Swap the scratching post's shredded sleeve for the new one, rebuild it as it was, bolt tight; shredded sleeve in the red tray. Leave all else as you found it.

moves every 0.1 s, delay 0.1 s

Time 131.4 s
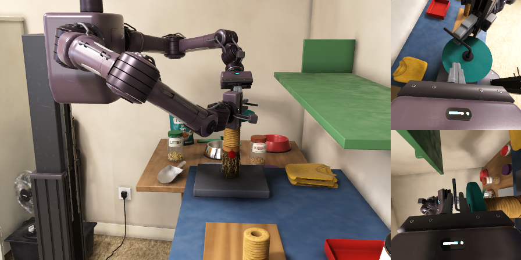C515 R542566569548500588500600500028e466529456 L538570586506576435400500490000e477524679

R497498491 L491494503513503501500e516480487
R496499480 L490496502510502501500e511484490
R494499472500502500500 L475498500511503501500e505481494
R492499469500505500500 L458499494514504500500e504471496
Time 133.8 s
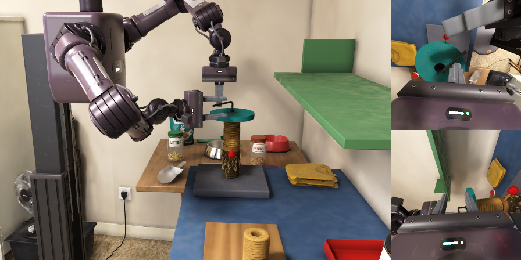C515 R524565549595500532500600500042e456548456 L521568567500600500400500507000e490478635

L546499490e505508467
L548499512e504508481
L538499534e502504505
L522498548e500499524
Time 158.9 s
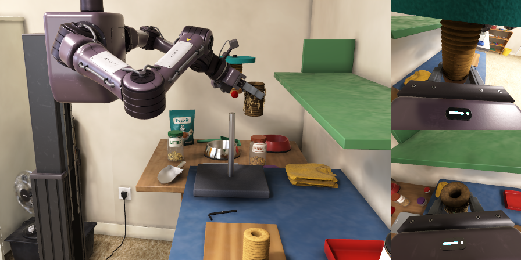C515 R550555544583553517520500402055e469539462 L538561611529520406404500471057e445517698

R521509450500509500500
R520513451500508500500
R519516452500508500500
R519519454500508499500e486497490
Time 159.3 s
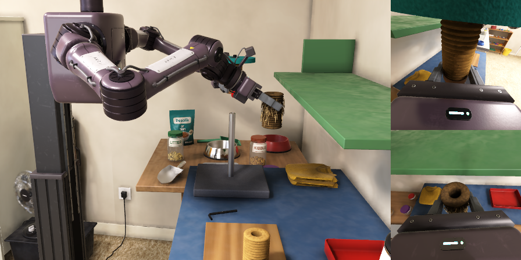C515 R561561520585553505506500400055e458538453 L538562611529520406404500471057e445517698

R519521455500508499500e488497491
R518523456500508499500
R517527457501507500500
R517529457500507500500
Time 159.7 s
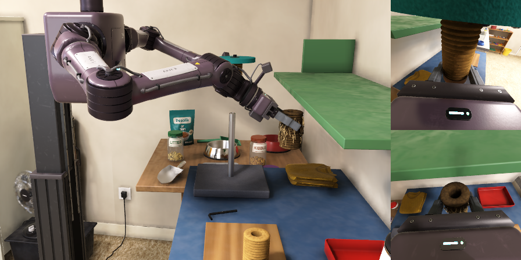C515 R569569503585553495495500400055e454537450 L538561611529520406404500471057e445517698

R517530458500508500500
R517530459500508500500
R517530460500507500500
R517531459500507500500e509507508
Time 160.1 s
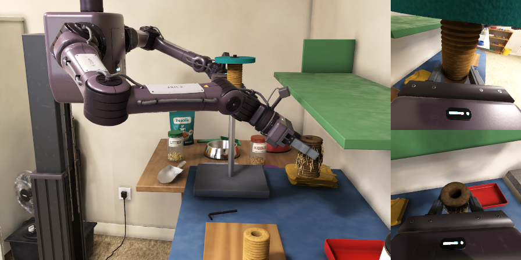C515 R579584481583553484482500402055e454541451 L538562611529520406404500471057e445517698

R517531460500507499500e513507511
R517530459500507499500e516509514
R517530460501507500500
R517530461501508500500
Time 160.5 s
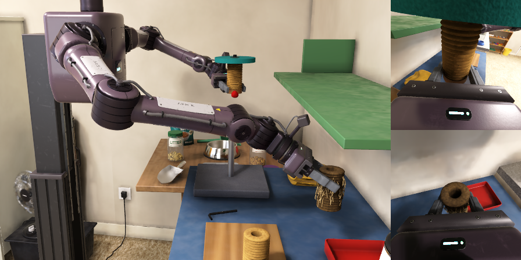C515 R587598463582553476472500404055e459544456 L538561611529520406404500471057e445517698

R516530462500507500500
R513524470500506500500
R509516479500504500500
R504507491500502500500
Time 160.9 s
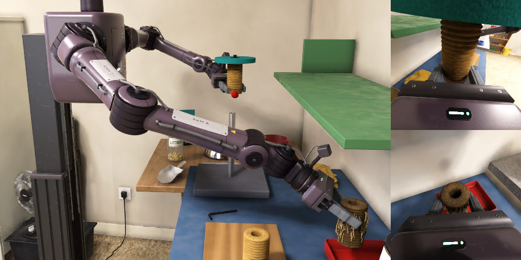C515 R594610449579553468463500407055e465548463 L538562611529520406404500471057e445517698

hold
hold
hold
hold
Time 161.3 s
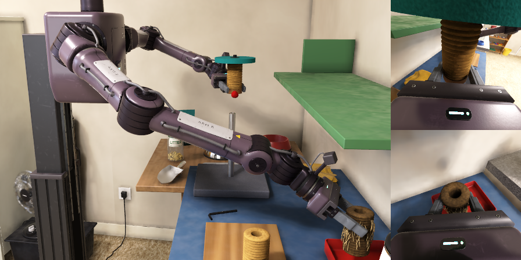C515 R595612446578553467461500408055e467549466 L538561611529520406404500471057e445517698

hold
hold
R498499501
hold
hold
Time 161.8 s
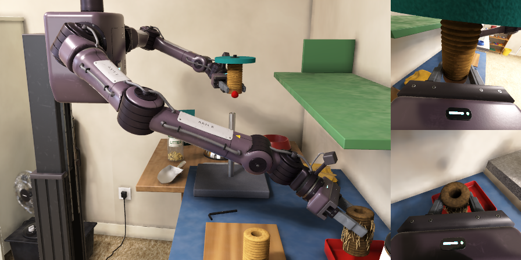C515 R596612446578553467461500408055e468549466 L538562611529520406404500471057e445517698

hold
R498503500
R497509500
R497516501
R497520501
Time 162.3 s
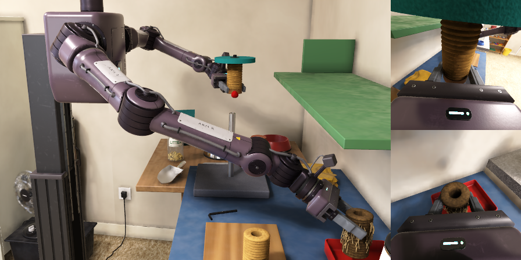C515 R595614446578553467461500408055e468550467 L538562611529520406404500471057e445517698

R497518500
R497513500
R498508500
R498504500500501500530
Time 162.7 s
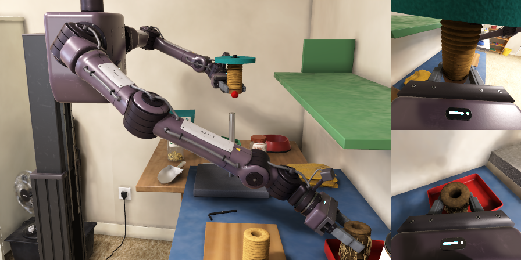C515 R595623447578553467461500408055e471553474 L538562611529520406404500471057e445517698

R498501501
hold
hold
hold
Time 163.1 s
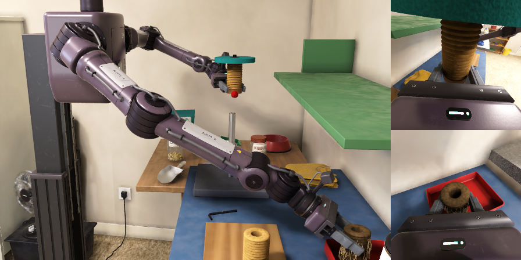C515 R595624447578553466461500408059e471554475 L538561611529520406404500471057e445517698

hold
hold
hold
hold
hold
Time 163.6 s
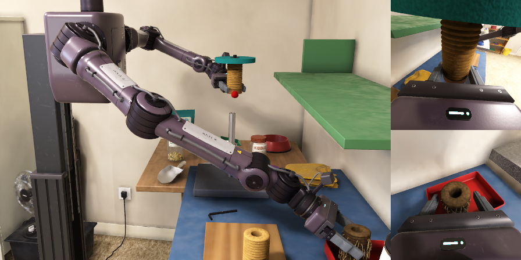C515 R595624447578553467461500408085e471554475 L538561611529520406404500471057e445517698

hold
hold
R497498499
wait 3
R489495503
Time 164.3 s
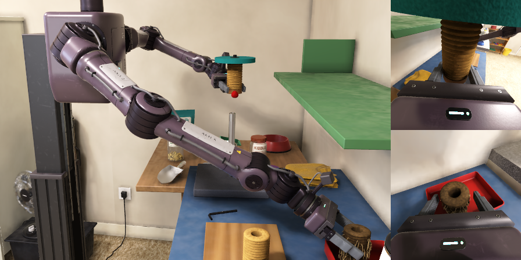C515 R595624446578553467461500408085e471554474 L538561611529520406404500471057e445517698

R479492508501500500505e480497473
R468488510e472493465
R461485513500501499500
R456483513500504499500
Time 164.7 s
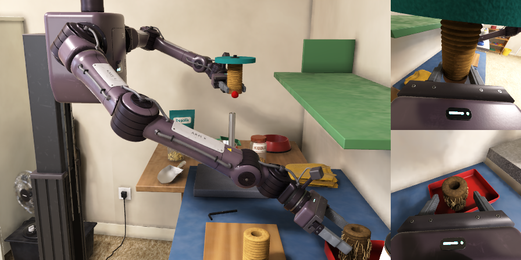C515 R585620450578553467460500408090e458551459 L538562611529520406404500471057e445517698

R454482512500507500500
R454481510500509500500
R454481509500510500500
R454481509500510500500e478487485
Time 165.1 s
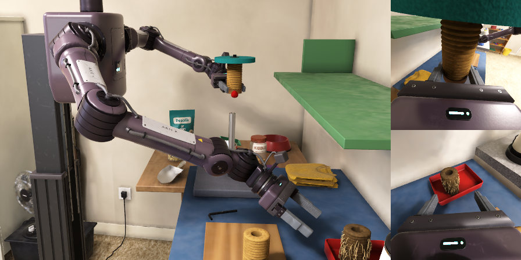C515 R568613455575553460452501412090e447548451 L538561611529520406404500471057e445517698

R453482508500509500500e480486487
R455488504500509500500e482488490
R457495500500509500500
R461505495499508500500
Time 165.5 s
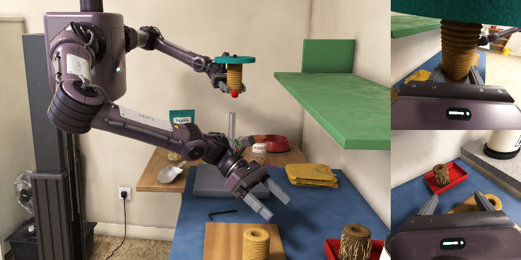C515 R548607458568553450441501419090e437542445 L538561611529520406404500471057e445517698

R464515490499507500500
R467525484500507500500
R471531480500506500500
R476528482500505500500
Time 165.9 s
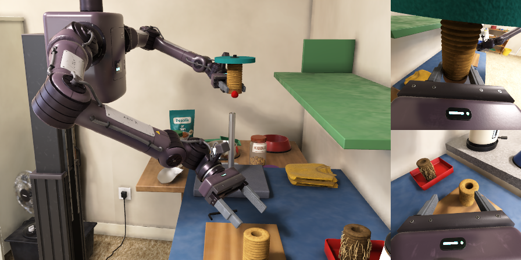C515 R532612454562553442432500427090e432539442 L538561611529520406404500471057e445517698

R482520487
R490511494500502500500
R496504498
hold
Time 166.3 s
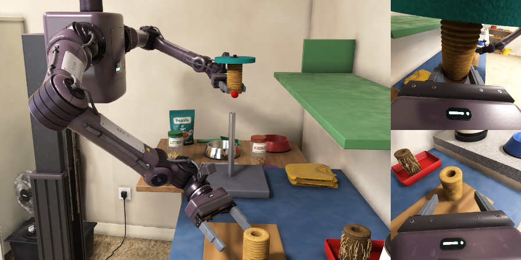C515 R525622448559553439428500430090e431540443 L538561611529520406404500471057e445517698

hold
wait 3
R500500500
hold
hold
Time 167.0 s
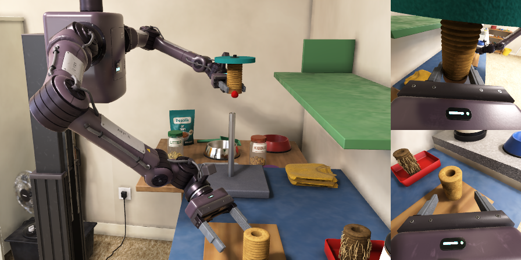C515 R525622448559553439428500431090e431540443 L538561611529520406404500471057e445517698

hold
R503499500
R508499498
R513499493
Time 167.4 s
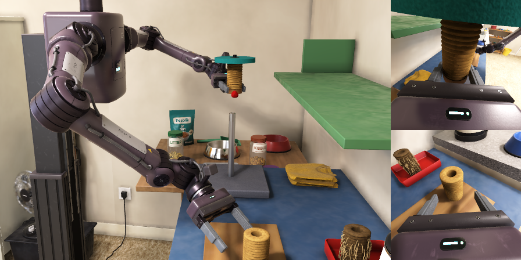C515 R527622448559553439428500431090e431541443 L538561611529520406404500471057e445517698

R516500487
R517500483
R516499483e508502502
R512499486
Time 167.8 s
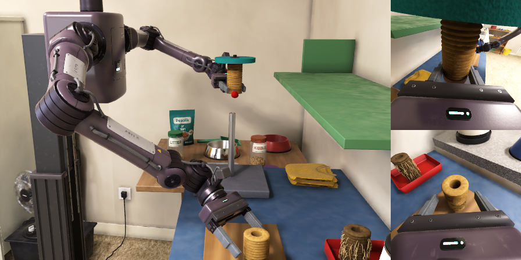C515 R535622441559553439428500431090e434543444 L538562611529520406404500471057e445517698

R508499490
R503499495
hold
hold
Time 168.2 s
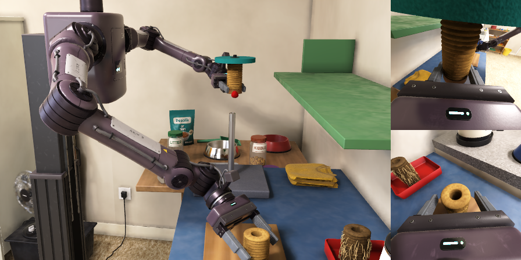C515 R537622439559553439428500431090e434543444 L538561611529520406404500471057e445517698

R499499500500500500460
R499499500500500500460
R499499500500500499460
hold
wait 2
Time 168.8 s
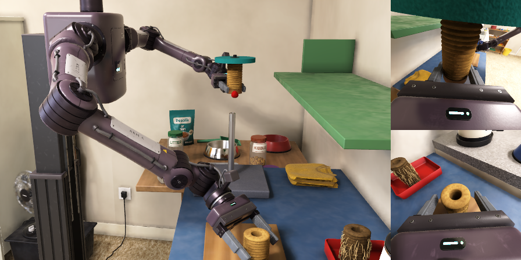C515 R537622439559553439428501431090e434543444 L538561611529520406404500471057e445517698

R498500500500500500460
R498500500500500500460
R499499501500500500460
R499499501500500500490
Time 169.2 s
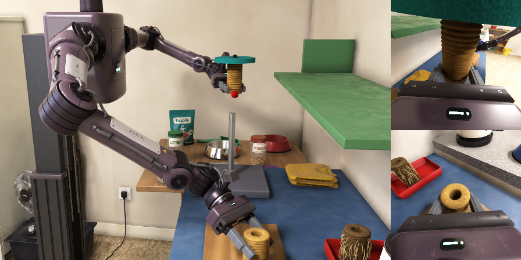C515 R537622439559553439428501431057e434543444 L538561611529520406404500471057e445517698

R499499500500499500490
R499499500500500500490
hold
hold
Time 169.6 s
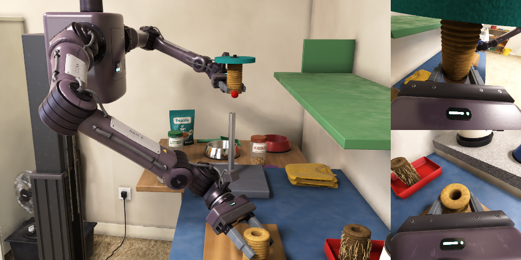C515 R537622439559553439428500431056e434543444 L538561611529520406404500471057e445517698

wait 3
R499489500
R499477501500499500500
R499466506500498500500
R500460514500496500500
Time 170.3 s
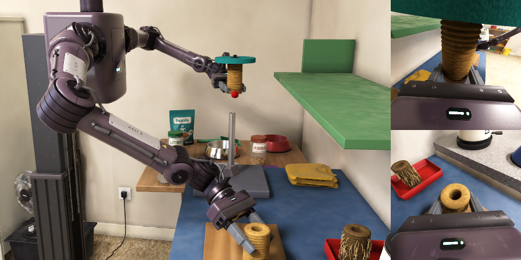C515 R537616439560553440429500430056e432539442 L538562611529520406404500471057e445517698

R501460524499494500500
R502464533499492500500
R504468541500490500500
R504471544500488500500
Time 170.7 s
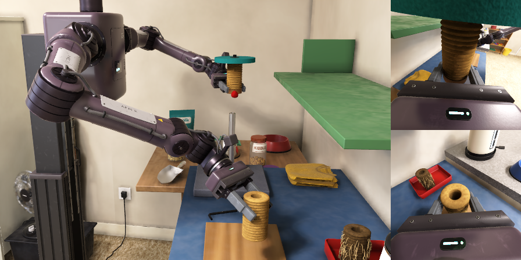C515 R538600451565553446436500423056e429534441 L538561611529520406404500471057e445517698

R503472545500488499500
R503472545500488499500e507499501
R503472546500488500500e510503502
R503471546500488500500e512507504
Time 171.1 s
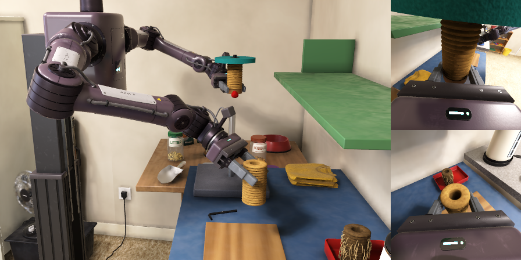C515 R540588471574552459452500412056e431534441 L538562611529520406404500471057e445517698

R502472545500488500500
R502472546500488500500
R502472546500488500500
R502472545500489500500
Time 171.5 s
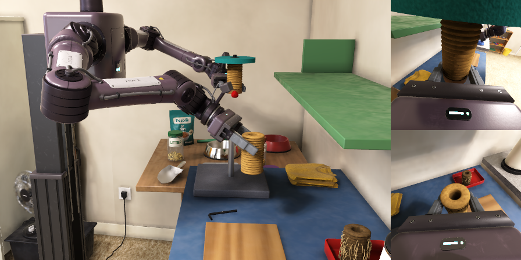C515 R541576492581553473469500405056e438540444 L538562611529520406404500471057e445517698

R502472545500489500500e534525522
R502472545500488500500e538522527
R501473546500488500500e541518530
R500475547500488501500e544503526
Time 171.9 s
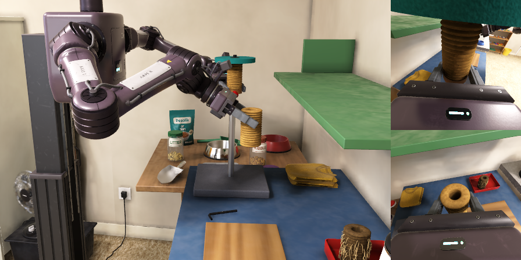C515 R542565509584552486484500401056e449548452 L538562611529520406404500471057e445517698

R499478547500487500500e539484520
R496482548499487500500e534474513
R493487549500487500500e528471510
R491491550500486500500e522472509
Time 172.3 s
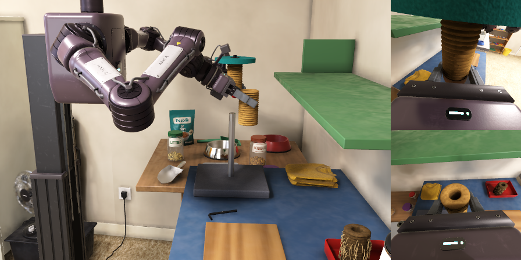C515 R542555533585552504505499400056e469540462 L538561611529520406404500471057e445517698

R490497551500485500500e517478509
R488500552500485500500e516489513
R488502551501485500500e513501517
R488503549501487501500e514506518
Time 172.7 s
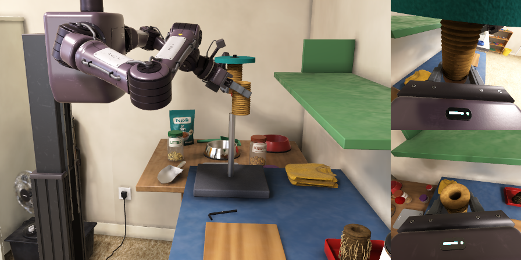C515 R538555556582553522526499404056e476535468 L538562611529520406404500471057e445518698

R490502541500491500500
R492501532500495500500
R494502521
R496501513
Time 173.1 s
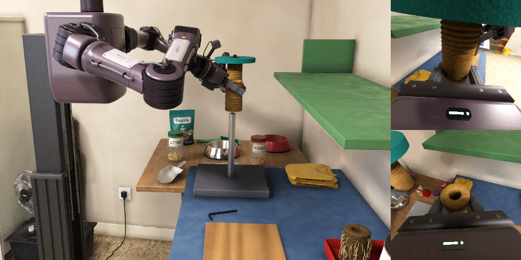C515 R535556573579553532538500407056e482537478 L538562611529520406404500471057e445517698

R497499505
hold
hold
R498499499
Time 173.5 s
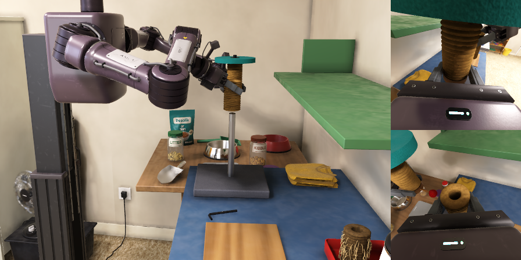C515 R535556576579553532538500407056e483537480 L538562611529520406404500471057e445517698

hold
hold
R499500499
R500502499
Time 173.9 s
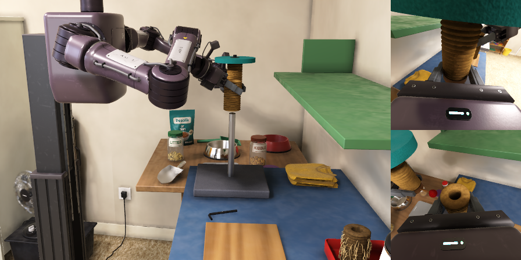C515 R535557576579553532538500407056e483537480 L538562611529520406404500471057e445517698

R499505499
R499508500
R499510500501499499500
R498512499
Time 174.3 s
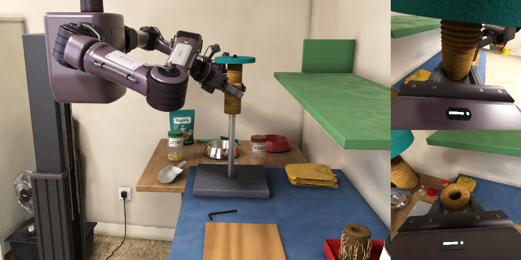C515 R536560576579553532538500407057e481539478 L538562611529520406404500471057e445517698

R497522498
R499530499500500500500e492500488
R499538499e494494489
R498544500e498490491
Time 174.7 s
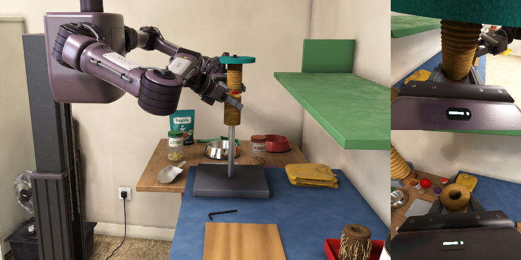C515 R535571576578553532538500408057e478540474 L538561611529520406404500471057e445517698

R498548499e501490497
R498548499e505493504
R499548499e508497510
R499548499e509502515
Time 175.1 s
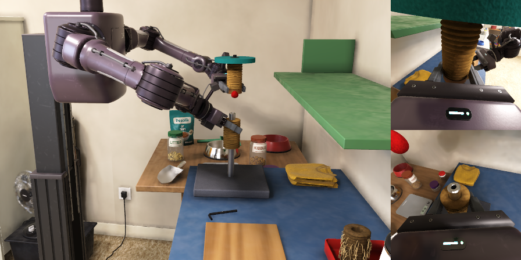C515 R535595576578553532538500408056e480536474 L538562611529520406404500471057e445517698

R499546499e508506517
R498543499e507510519
R498532499e504510514
R498520499e502508510
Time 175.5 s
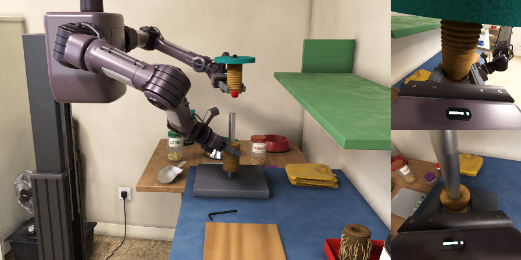C515 R535614576579553533538500408056e483539481 L538562611529520406404500471057e445517698

R498511499
R498506499500500500529
R498502499
hold
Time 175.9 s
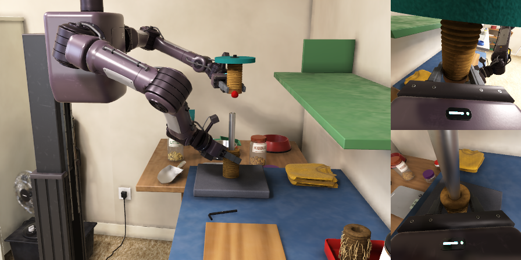C515 R535617576579552533538500408056e483540482 L538561611529520406404500471057e445517698

hold
hold
hold
R499499499
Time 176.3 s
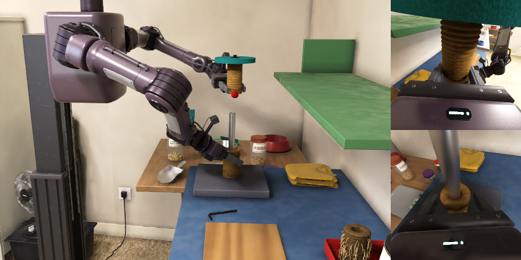C515 R535617576578553532538500408085e483541482 L538562611529520406404500471057e445517698

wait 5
R498499498
hold
hold
hold
R490498496 L497499489
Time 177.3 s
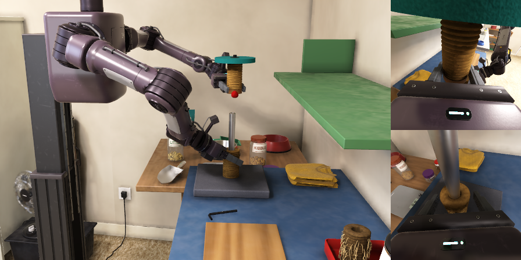C515 R535617576578553532538500408085e483541482 L538562611529520406404500471057e445517698

R481496491 L495499478
R471495484500500502500e497492488 L493499464
R467496477499501504500 L492498454
R474498471497501509500 L492498449
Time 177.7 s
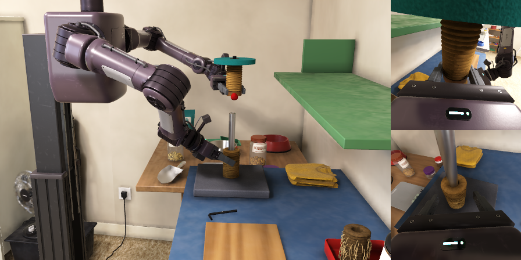C515 R524616570577556532538500407085e481537477 L536562597529520406404500471057e450518696

R484501466495501515500 L492499450e529499489
R492503464494502517500 L493500456
R497505464494502517500e480500478 L494500463
R499505464494502519500e491494488 L495504470
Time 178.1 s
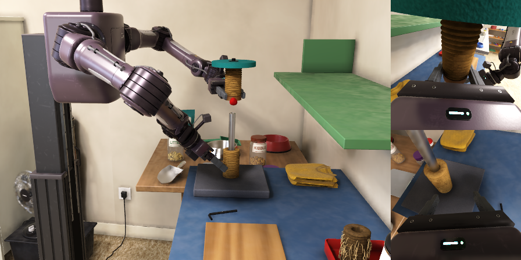C515 R520617555562574525536501407085e470537462 L534562577529521406404500471057e461518691

R500505460492502522500 L495510478
R499505456491502523500 L497513487
R499504454491503524500 L498513494501500500500
R498503454492503524500e509487505 L498508498
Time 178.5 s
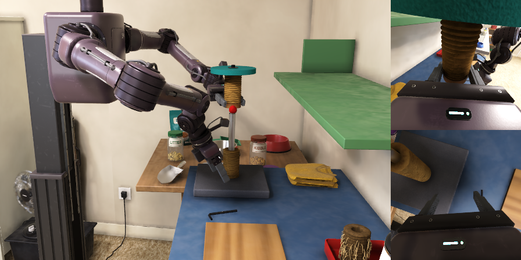C515 R520619539539591515533501406085e469534460 L533567571529521406404500471057e466520688

R498503455492503524500e512487508
R498502459492503522500e513490510 L498500500
R498500469494502517500e513493512
R498499481496501511460e511492510
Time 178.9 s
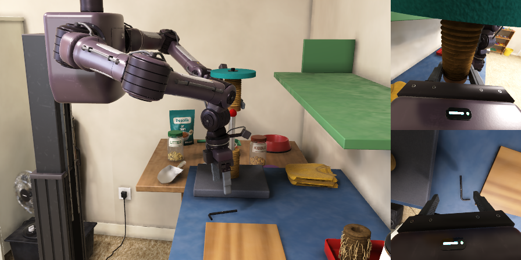C515 R520621520507600503529501404085e472529462 L533569570529521407404500471057e467520688

R498499491498501505460
R499499498500500501460
R498500500500500500500
R499500500500500500460
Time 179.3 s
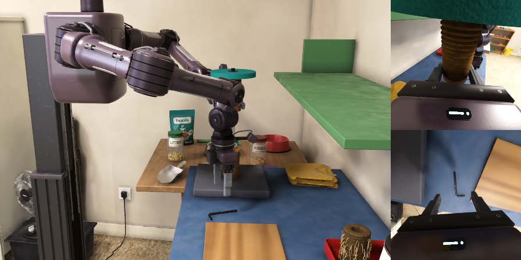C515 R520620517500600501528501404060e474527464 L533569570529521407404500471057e467520688

R499499500500500500470
hold
hold
R499500499
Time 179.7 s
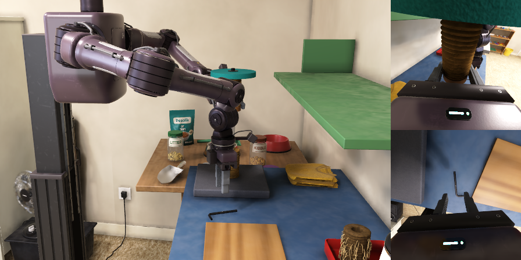C515 R520620517500600501528501404030e475527464 L533569570529521407404500471057e467520688

hold
hold
hold
R499507500500500500492 L499500500
R499515500 L499502500499499500500
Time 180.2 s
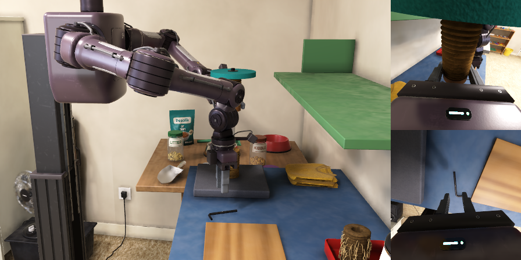C515 R520621517500600501528501404030e475527464 L533569570529521407404500471057e467520688

R499526501 L499506500
R500534500499501500500 L499509500
R500533501 L499512500
R499526500 L498516500
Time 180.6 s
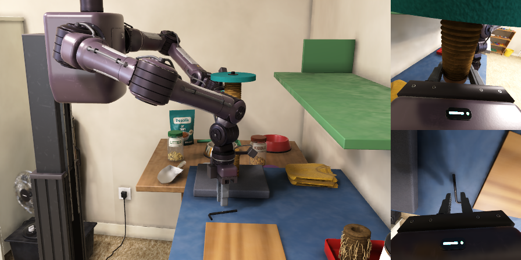C515 R520635517499600500527500404022e476534468 L533574571529521407405500470057e468522687

R499517500 L498526500
R499510499500500499478 L498535500
R499504500 L498541500e514518485
L499541500e514518484
